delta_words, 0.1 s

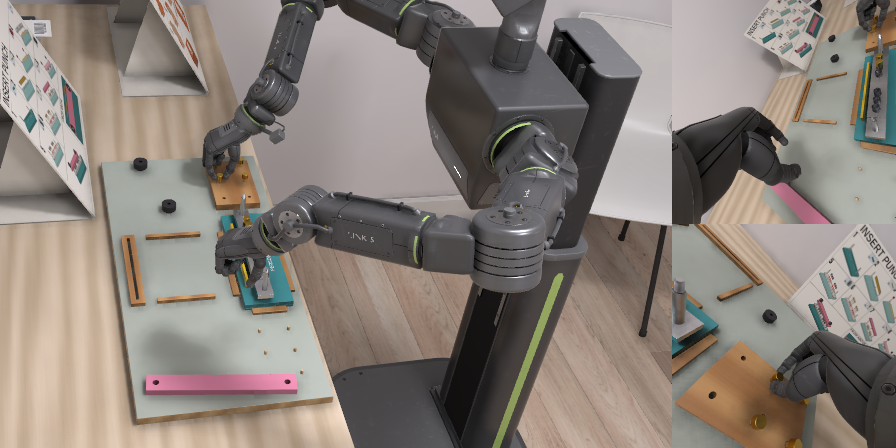R -72 1159 1569, 0 100 0, -97 0 -26, 4, tips 13 27 105, 13 50 106, 5 37 62, -9 34 55, -18 33 50. L -12 1035 1144, -1 100 0, 91 1 -42, 18, tips 12 -18 104, 13 -60 106, 6 -37 62, -9 -34 55, -18 -33 50. Base. Camera 1208, 8 62 78, 99 -14 0

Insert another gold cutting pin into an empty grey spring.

R up 1 close 4t500505499i500496499m500499499r500500498l500500499 L right 0 open 1t500500500i500500500m500500500l501500500
